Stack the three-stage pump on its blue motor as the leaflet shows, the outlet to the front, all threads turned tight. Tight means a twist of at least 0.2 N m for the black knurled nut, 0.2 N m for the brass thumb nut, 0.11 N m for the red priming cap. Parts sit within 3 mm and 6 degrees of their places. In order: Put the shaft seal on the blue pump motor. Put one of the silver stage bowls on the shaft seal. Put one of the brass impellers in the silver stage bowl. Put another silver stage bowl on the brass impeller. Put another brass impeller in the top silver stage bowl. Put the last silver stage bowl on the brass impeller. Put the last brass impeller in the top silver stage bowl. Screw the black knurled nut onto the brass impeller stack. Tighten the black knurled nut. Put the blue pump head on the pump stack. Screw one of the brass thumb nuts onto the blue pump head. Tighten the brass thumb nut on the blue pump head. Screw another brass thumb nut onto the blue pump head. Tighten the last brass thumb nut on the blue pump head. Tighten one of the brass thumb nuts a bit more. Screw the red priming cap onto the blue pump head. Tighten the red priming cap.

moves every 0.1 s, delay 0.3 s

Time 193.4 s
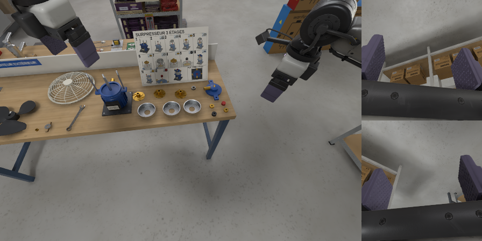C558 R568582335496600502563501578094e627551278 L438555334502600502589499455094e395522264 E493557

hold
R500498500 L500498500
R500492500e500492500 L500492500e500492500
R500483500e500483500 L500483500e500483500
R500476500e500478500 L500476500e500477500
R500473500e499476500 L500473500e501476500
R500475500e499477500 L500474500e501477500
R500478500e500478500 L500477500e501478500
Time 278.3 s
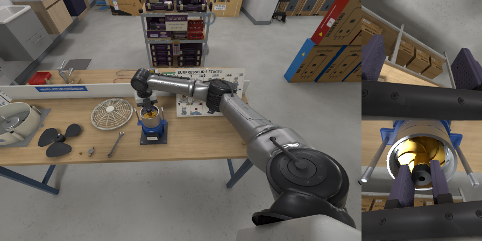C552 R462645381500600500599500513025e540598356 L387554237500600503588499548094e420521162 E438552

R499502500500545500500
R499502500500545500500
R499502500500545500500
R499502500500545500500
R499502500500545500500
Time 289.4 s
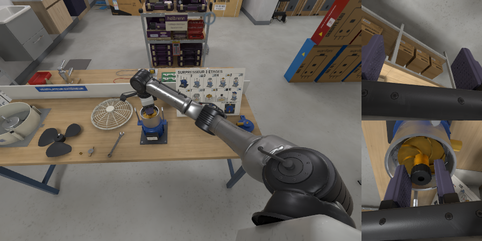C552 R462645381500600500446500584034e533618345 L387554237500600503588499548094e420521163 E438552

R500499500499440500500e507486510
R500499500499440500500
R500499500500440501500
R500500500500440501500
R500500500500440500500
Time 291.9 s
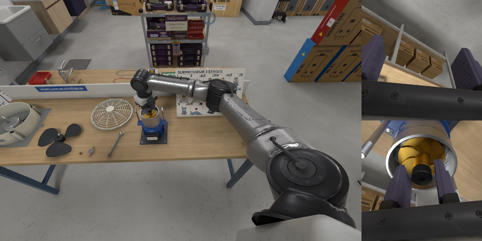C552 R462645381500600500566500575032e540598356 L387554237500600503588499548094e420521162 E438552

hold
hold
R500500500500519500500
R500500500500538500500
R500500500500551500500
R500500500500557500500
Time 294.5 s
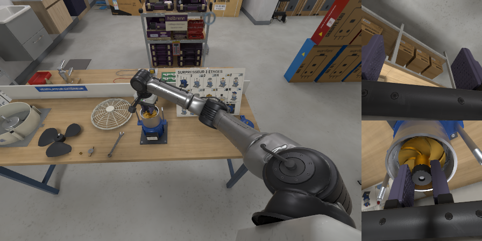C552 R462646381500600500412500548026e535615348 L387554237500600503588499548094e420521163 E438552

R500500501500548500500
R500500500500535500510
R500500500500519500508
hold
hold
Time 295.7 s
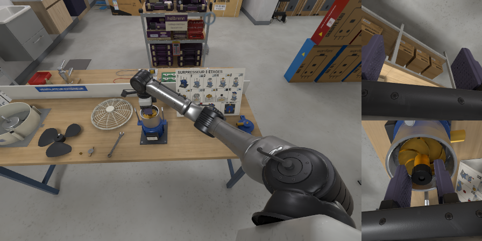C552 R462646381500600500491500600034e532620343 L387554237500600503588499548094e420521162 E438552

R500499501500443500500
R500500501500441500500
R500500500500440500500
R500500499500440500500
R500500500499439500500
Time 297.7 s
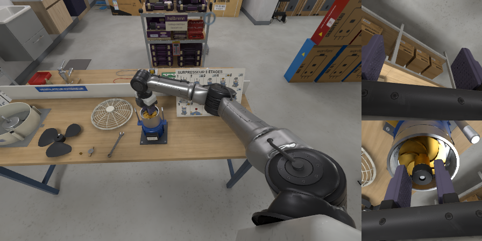C552 R462646381501600500589499455034e539601355 L387554237500600503588499548094e420521162 E438552

R500500500500442500500
R500500500500452500500
R500500501500465500466
R500500500500481500500
hold
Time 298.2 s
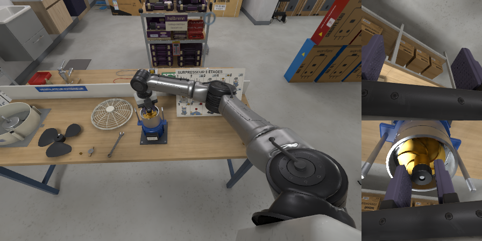C552 R462646381500600500582500558034e540598356 L387554237500600503588499548094e420521162 E438552

R500500500
hold
hold
hold
hold
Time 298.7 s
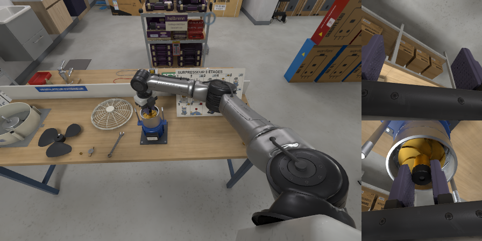C552 R462646381500600500566500576025e540598356 L387554237500600503588499548094e420521162 E438552

R500500500500519500500
R500500500500538500500
R500500500500551500500e500503499
R500500500500557500500
R500500500500559500500
R499500500500560500500
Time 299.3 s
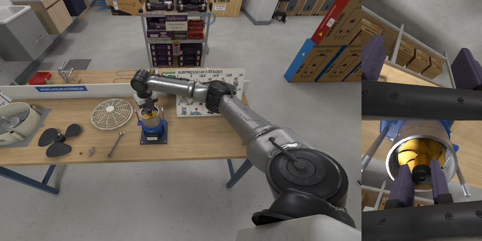C552 R462646381500600500593500537025e540599356 L387554237500600503588499548094e420521162 E438552

R499500500500561500500
R499500500500560500500
R499500500500560500500e499504498
R499500500500560500500
R498500500500560500500
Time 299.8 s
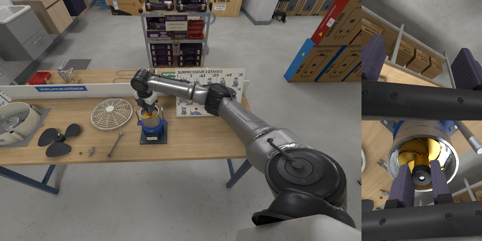C552 R462646381500600500575500433025e539602355 L387554237500600503588499548094e420521163 E438552

R498500500500560500500
R498500501500561500500
R498500501500561500500
R498500501500560500500
R498500501500560500500
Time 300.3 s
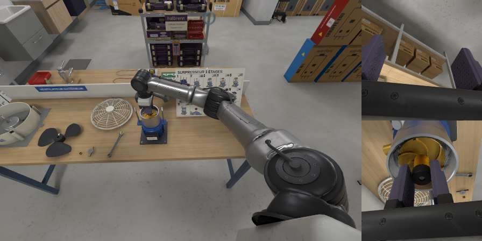C552 R462646381500600500473500404025e539606353 L387554237500600503588499548094e420521163 E438552

R498500502500560500500e496507496
R499500502500560500500
R499500502501561500500
R499500502501561500500
R499500502500561500500
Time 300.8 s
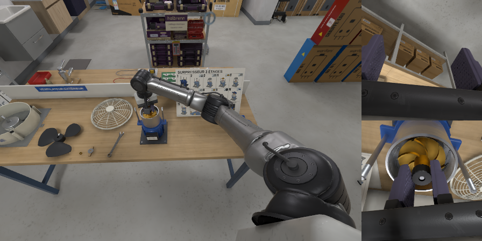C552 R462646380500600499402500482025e537611350 L387554237500600503588499548094e420521163 E438552

R499500502500560500500
R500500502500560499500e493509493
R500500502500558499500
R500500502500548499500
R500500501500535500510
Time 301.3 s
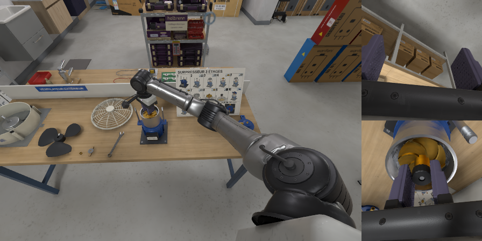C552 R462646381500600500441500581025e534617346 L387554237500600503588499548094e420521163 E438552

R500500501500519500509
hold
hold
R500500500500500500500
hold
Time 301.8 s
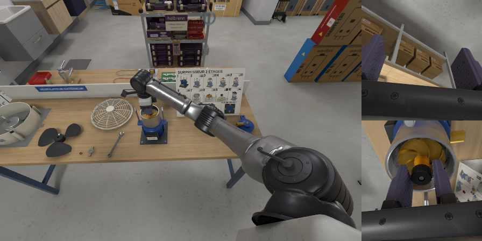C552 R462646381500600500491500600035e532620344 L387554237500600503588499548094e420521163 E438552

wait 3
R500500500500482500500
R500500500500464500500
R500500500500452500500
R500500500500447500500e508487510
R500500500500444500500
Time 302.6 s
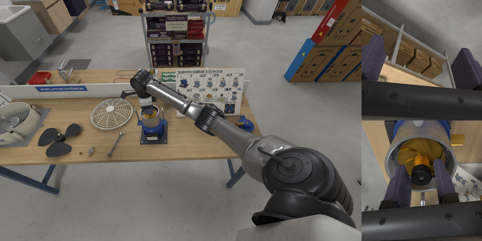C552 R462646381500600500466500594034e533618345 L387554237500600503588499548094e420521163 E438552

R501499501500444500500
R500500500499444500500
R500500500499444500500
R500500500500443500500
R500499500500443500500
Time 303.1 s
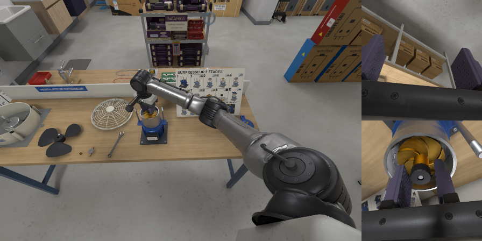C552 R462646381500600500402501521034e536612349 L387554237500600503588499548094e420521162 E438552

R500500500500444500500
R500500500500444500500
R500500500500444500500
R500500500499443500500
R500500500499443500500
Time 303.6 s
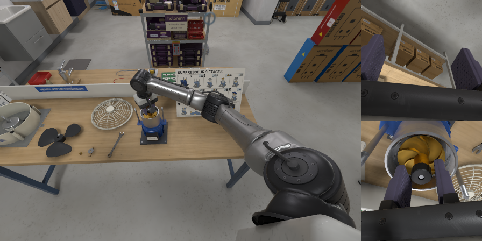C552 R462646381501600500433501425034e538608352 L387554237500600503588499548094e420521162 E438552

R500500500500444500500
R500500500500444500500
R500500500500443500500
R500500500500443500500e503489505
R500500500500444500500
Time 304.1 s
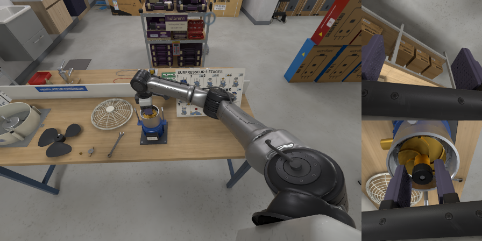C552 R462646381501600500532500405034e539604354 L387554237500600503588499548094e420521162 E438552

R500499500499444500500
R500500499499445500500
R500500500500455501500
R500500500500468501466
R500500500500482500500
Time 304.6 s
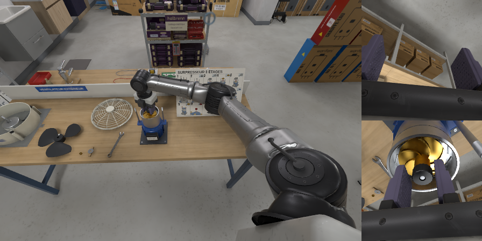C552 R462646381501600500598499479034e539600356 L387554237500600503588499548094e420521162 E438552

R500500500
hold
hold
hold
hold
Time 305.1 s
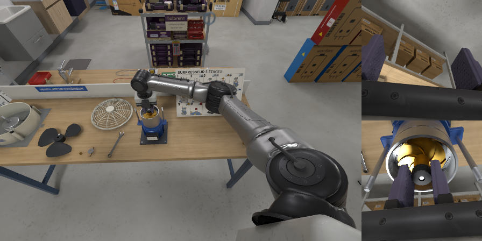C552 R462646381501600500599500510025e540599356 L387554237500600503588499548094e420521162 E438552

hold
R499500500500517500500
R499500500500536500500
R499500500500548500500
R499500500500553500500
R499500500500556500500
R499500500500556500500
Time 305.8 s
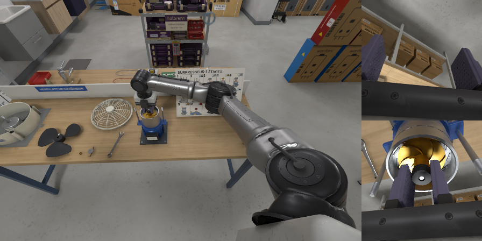C552 R462646381500600500597500476025e539601355 L387554237500600503588499548094e420521162 E438552

R499500500500556500500
R499500500500557500500
R499500500500557500500e498504498
R499500500500556500500
R499500501500556500500
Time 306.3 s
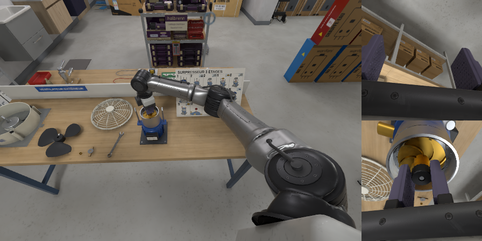C552 R462646381500600500531500405025e539605354 L387554237500600503588499548094e420521162 E438552

R499500501500556499500
R499499501500556499500
R499500501500556500500
R499500501501557500500
R499500501501555500500
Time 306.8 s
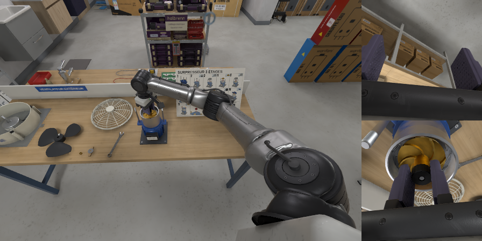C552 R462646381500600499434500425025e538608352 L387554237500600503588499548094e420521163 E438552

R499499501500547500500
R499499501500539500500
R499499501500535500500e498503498
R499499501500534500500
R500499501500534500500
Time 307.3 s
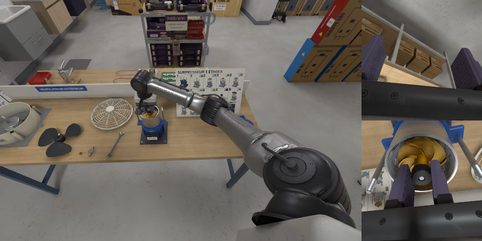C552 R462646381500600499400500509025e536613349 L387554237500600503588499548094e420521163 E438552

R499499501500534500500
R499499501500534500500
R499499500500535500500
R499500500501535500500
R499500501501532500500
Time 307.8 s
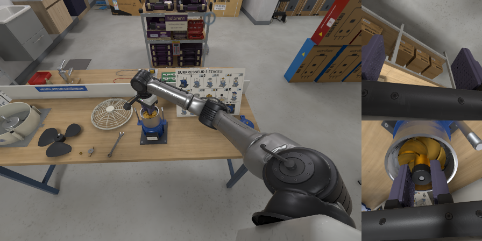C552 R462646381500600499423500564026e535615347 L387554237500600503588499548094e420521163 E438552

R500500501500520500500
R500500501500508500500
hold
hold
R499500501500501500510
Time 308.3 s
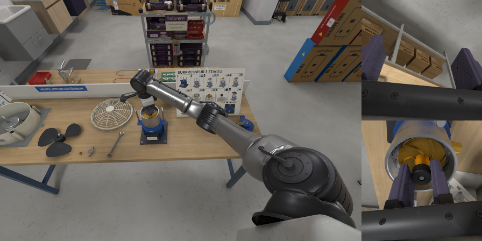C552 R462646381500600500462500592025e533618345 L387554237500600503588499548094e420521163 E438552

R499500501500501500509
hold
R500500500
hold
hold
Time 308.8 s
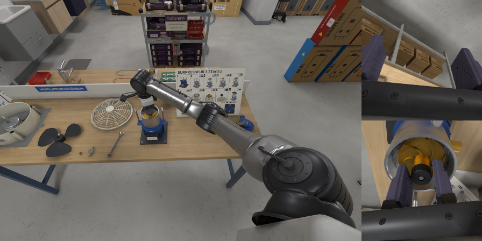C552 R462646381500600500463500593035e533618345 L387554237500600503588499548094e420521163 E438552

hold
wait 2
R501488500500499499500
R505476501501496499500e507485511
R519470503502488498500e525475521
R536472504502479495538e541467526
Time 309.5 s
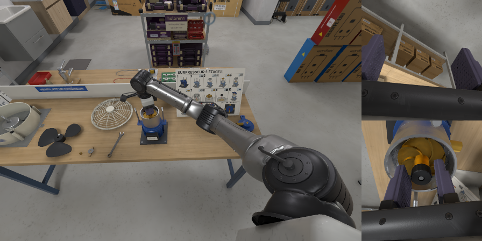C552 R462644381501600500463501593034e533617345 L387554237500600503588499548094e420521162 E438552

R548481505502471493500e551463525
R553492505501467492500e555463520
R555502505500466491500e554469512
R556508505500466491500
R556511505499467490500
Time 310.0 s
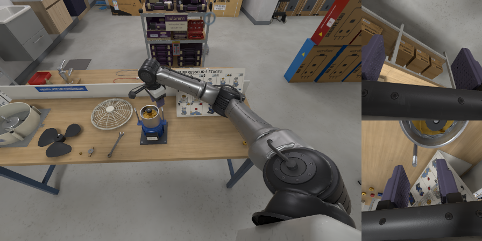C552 R481633383508599506429502570048e554601357 L387554237500600503588499548094e420521162 E438552

R556512505498467489500
R555511505497467489500
R554511506497467489500
R554512505496468488500
R554512505495468487500
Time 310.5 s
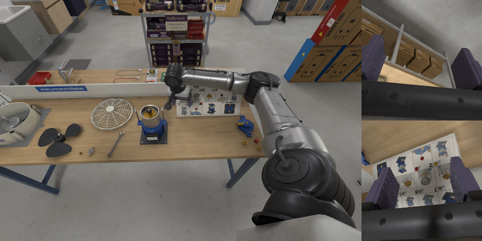C552 R511638386521597513403519516072e580587358 L387554237500600503588499548094e420521162 E438552

R554512505494468487500
R554511506494469487500
R554512506493469486500
R554512505492470486500
R553514505491470485500
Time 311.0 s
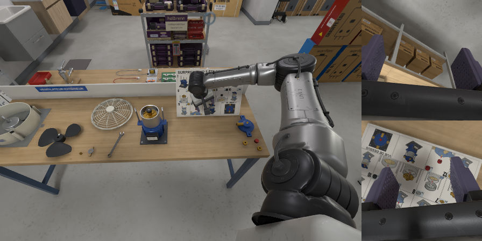C552 R540645388533592521418539457072e595568354 L387554237500600503588499548094e420521162 E438552

R552515505491470485500
R550518505490471484500
R549520505489472483500
R548523504488472483500
R546524504488472483500
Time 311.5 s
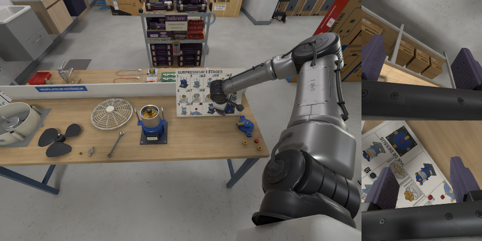C552 R568653391544585528467544417072e599556351 L387554237500600503588499548094e420521162 E438552

R545526504488473483500
R543528504487474483500
R541530504486475482500
R537530503487477483500
R528525502490483487500
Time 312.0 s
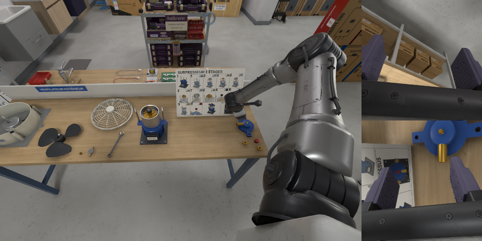C552 R593666394554577534525524406072e598559352 L387554237500600503588499548094e420521162 E438552

R519517501493489491500
R509508501496494495500
hold
hold
hold
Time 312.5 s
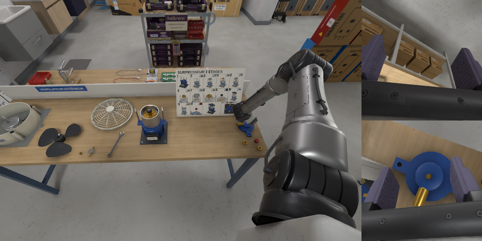C552 R607677395560571538554500416072e598569353 L387554237500600503588499548094e420521162 E438552

R502510500
R505520500501501501500
R506526499
R504525500
R502520500
R500513500
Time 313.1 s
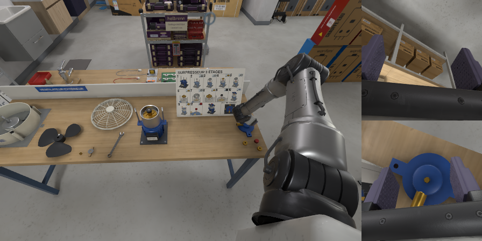C552 R608683395560571538553500415072e598576353 L387554237500600503588499548094e420521162 E438552

R500506500
R500502501
hold
R499500500500500500460
R499500499500500500460
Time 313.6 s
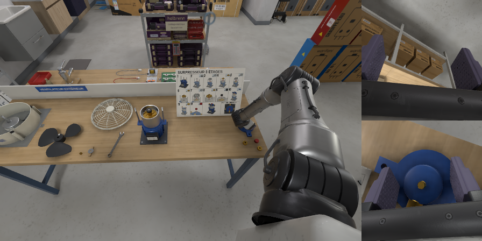C552 R609691395560571538553501415072e597582352 L387554237500600503588499548094e420521163 E438552

R500500500500500500460
R500500500500500500460
R500500500500500500460
R500500500500500500460
R500500500500500500490
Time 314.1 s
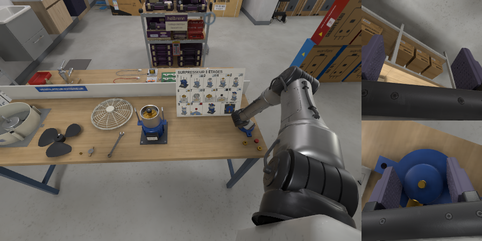C552 R609691395560571538553501415054e597582352 L387554237500600503588499548094e420521162 E438552

R500500500500500500490
R500500500500500500490
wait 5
R493492497500497500500
R484483494500494500500
R472473495500490500500
R463468495500487500500
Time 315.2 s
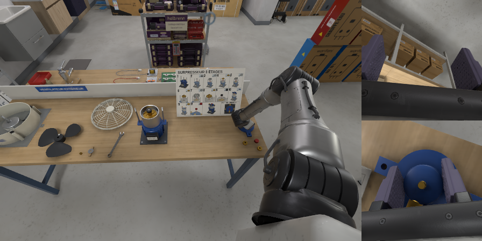C552 R608690394559571539554500416052e597581352 L387554237500600503588499548094e420521162 E438552

R456466496500486500500
R454467496500486500500
R452469498500485500500
R452470499501485500500
R451470499501485500500
